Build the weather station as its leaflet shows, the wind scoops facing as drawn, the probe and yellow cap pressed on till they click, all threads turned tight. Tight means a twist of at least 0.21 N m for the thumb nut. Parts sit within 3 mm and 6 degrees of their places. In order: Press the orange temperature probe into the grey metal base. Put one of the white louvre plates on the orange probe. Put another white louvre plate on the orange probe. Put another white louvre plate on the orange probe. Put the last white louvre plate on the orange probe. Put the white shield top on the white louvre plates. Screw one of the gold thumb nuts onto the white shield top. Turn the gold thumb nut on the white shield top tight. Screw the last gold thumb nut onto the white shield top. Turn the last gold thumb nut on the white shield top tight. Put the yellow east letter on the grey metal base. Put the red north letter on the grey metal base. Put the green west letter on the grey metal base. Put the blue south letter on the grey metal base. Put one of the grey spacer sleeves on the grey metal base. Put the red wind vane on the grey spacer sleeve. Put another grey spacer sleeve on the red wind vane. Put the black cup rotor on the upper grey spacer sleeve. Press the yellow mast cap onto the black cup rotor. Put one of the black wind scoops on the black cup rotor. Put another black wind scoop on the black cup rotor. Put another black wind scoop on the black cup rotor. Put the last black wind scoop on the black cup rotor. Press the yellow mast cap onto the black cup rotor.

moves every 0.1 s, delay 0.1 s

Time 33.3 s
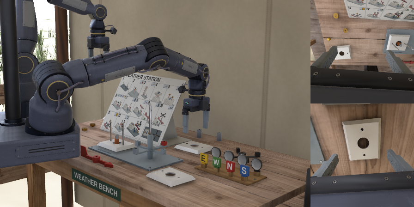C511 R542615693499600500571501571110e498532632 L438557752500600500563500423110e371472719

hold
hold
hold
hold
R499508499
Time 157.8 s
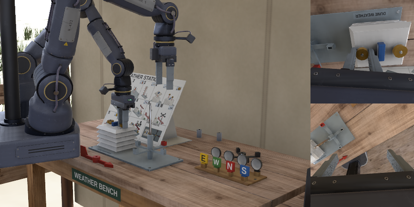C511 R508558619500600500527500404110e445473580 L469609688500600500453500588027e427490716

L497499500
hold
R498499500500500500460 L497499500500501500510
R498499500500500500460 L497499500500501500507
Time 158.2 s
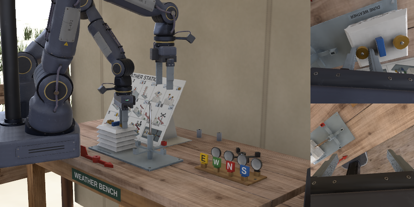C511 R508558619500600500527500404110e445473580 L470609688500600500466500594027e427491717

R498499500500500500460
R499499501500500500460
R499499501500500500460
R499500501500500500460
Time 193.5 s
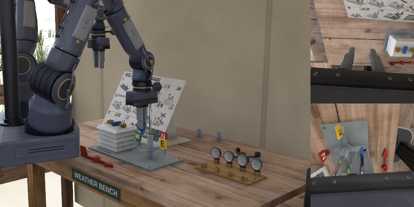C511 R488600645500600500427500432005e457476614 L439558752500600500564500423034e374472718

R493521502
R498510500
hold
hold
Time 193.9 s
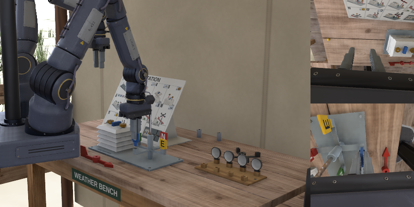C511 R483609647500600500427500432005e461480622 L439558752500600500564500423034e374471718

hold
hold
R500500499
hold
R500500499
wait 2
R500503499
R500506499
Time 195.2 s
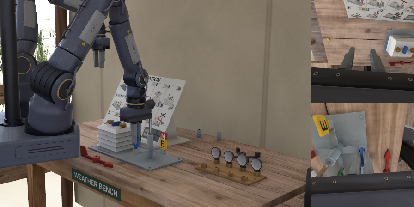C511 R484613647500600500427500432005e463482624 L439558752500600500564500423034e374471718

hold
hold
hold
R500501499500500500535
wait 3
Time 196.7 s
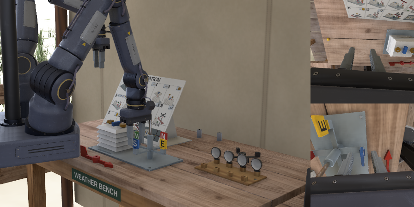C511 R484613647500600500427500432040e463482624 L439558752500600500564500423034e374471718

R521449487498494498500
R536452481496489496500
R552467485495483494500
R564488497494478491500
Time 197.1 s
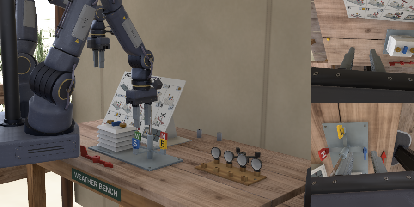C511 R492594642503600498433500426040e454474610 L439558752500600500564500423034e374471718

R566509514493476490500
R559522529494476489500
R549530539495477489500
R537534544497480490500
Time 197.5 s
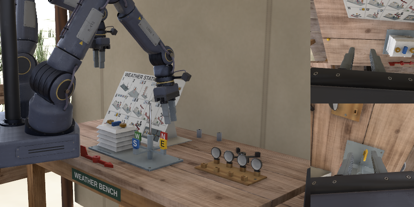C511 R518595646517598493460500409040e464481618 L439558752500600500564500423034e374472718

R526531540498485492500
R517523529499490495500
R509513516500494497500
R503505506
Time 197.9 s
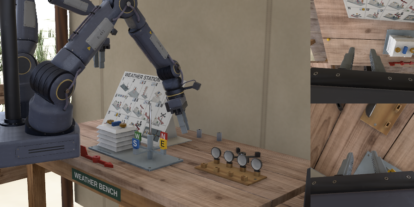C511 R530607662529596494481499402040e471492634 L439558752500600500564500423034e373471718

hold
hold
hold
hold
B500499501
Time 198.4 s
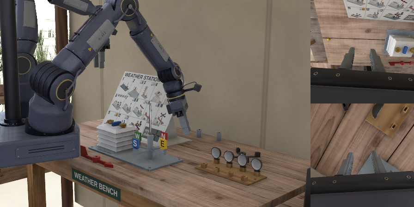C511 R531608664530595495483500401040e472493635 L439558752500600500564500423034e373471718

B499493508
B497482520
B496469536
B495457549
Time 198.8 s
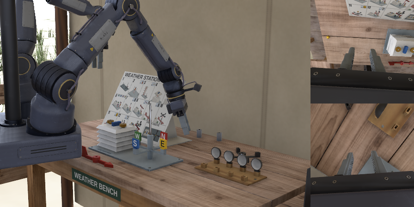C511 R531608665530595496487500401040e473493634 L436558750500600500567500426034e372471714

B495447561
B494440569
B494435576
B494433578
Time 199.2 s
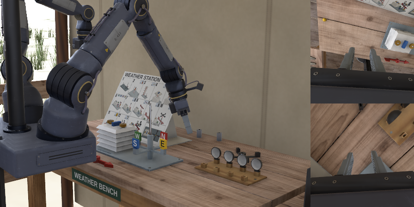C511 R534608670530595501504500400040e481493630 L424558737500600500579500439034e369471693

B494435575
B495441568
B495446563
B496456552
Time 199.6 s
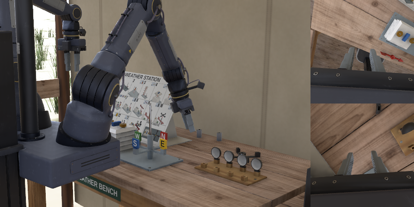C511 R535608677529595508525500403040e492493627 L414558719500600500590500456034e369471664

B496467538
B497481522
hold
hold
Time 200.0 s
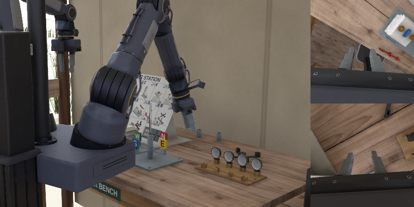C511 R535608680528595511534500406040e498493626 L411557710500600500594500465034e372471648

hold
hold
hold
hold
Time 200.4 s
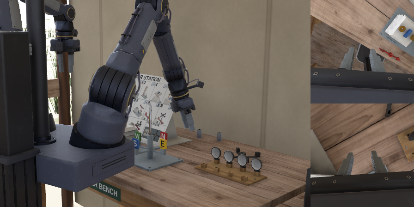C511 R535608680529595510534500406040e498493626 L411558711500600500594500465034e371471648

hold
hold
R504500505501497499500
R510501512501494497500
R519503524502489495500
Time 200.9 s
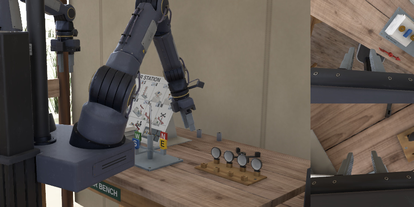C511 R535608681529595511536500407040e498494626 L411558711500600500594500465034e371471648

R528505536504484493500
R534506545506479491500
R537506549507477491500
R538506551508476491500
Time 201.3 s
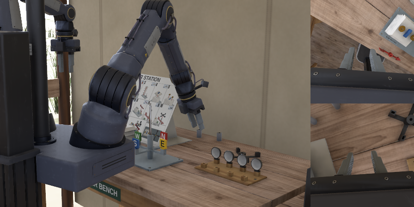C511 R546611694534591522554500416040e503501631 L411558711500600500594500465034e371471648

R538507551508476491500
R533508547508479493500
R529509542508482494500
R521509529506489496500
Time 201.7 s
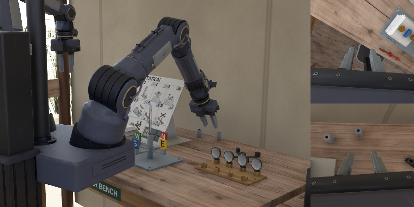C511 R560614715533584542579500438040e517517633 L411558711500600500594500465034e371471648

R511509515503495498500
R504506506
hold
hold
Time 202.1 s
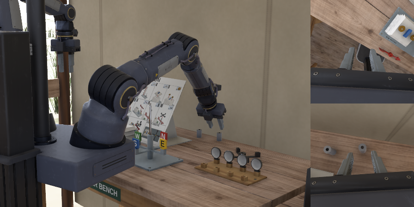C511 R566618724531581550585500447040e523528633 L411558711500600500594500465034e371471648

hold
hold
hold
R499498500
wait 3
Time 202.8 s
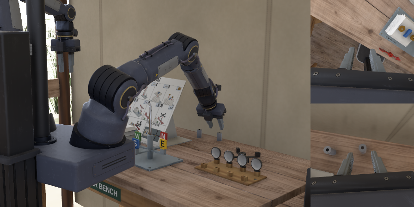C511 R566618724531581550585500447040e522528633 L411558711500600500594500465034e371471648

R502505502
R505512506
R508520510
R509523513
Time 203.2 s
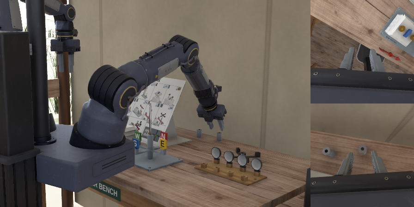C511 R567620725531581550585500447040e523531634 L411558711500600500594500465034e371471648

R508520511
R505514508
R502506504
hold
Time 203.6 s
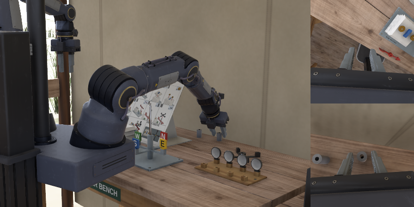C511 R570628730531581550585500447040e523545637 L411558711500600500594500465034e371471648

R500499499
hold
R500499499500500500460
hold
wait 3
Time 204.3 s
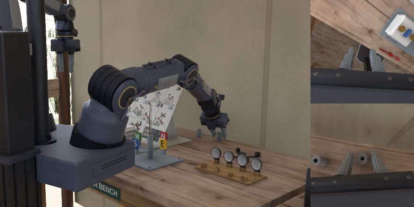C511 R571629731531581550585500447040e523547637 L411558711500600500594500465034e371471648

hold
hold
hold
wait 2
R499490499
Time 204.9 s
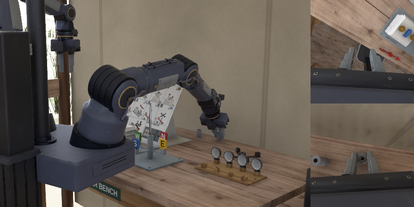C511 R571629731531581550585500447021e523547637 L411558711500600500594500465034e371471648

R497481497500498500500
R487471488500492500500
R476469478500486500500
R466465469500480500500
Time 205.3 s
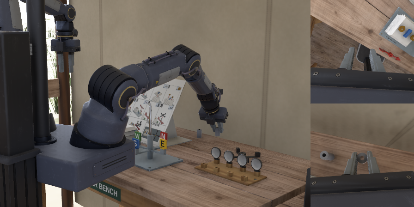C511 R568621728528581552588500452021e524538635 L411558711500600500594500465034e371471648

R456465461500475501500
R451465457500472501500e526460444
R450464456500470500500e526471441
R451464457500471500500e522479442
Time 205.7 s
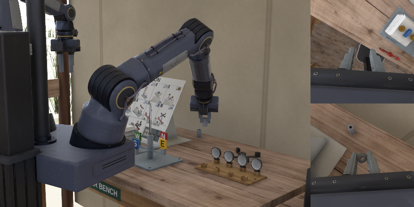C511 R550607712509581558599500485021e532517617 L411558711500600500594500465034e371471648

R450464456500471500500
R450465455500471501500
R452465456500471501500
R452465455500471501500
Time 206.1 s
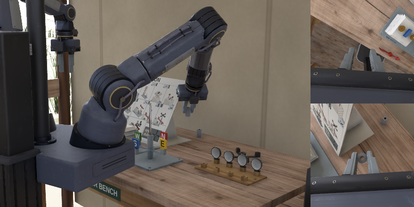C511 R531593694486581557597500525021e539508594 L411558711500600500594500465034e371471648

R451464454500470500500
R451465454500471501500
R452466454499471501500
R454467454499472501500
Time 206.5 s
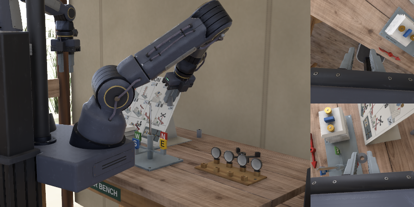C511 R511579676464581547579499561021e540504577 L411558711500600500594500465034e371471648

R456471456500473501500e497496477
R467486468500480501500e501502486
R481503482500488501500e505507496
R493509493e506508501
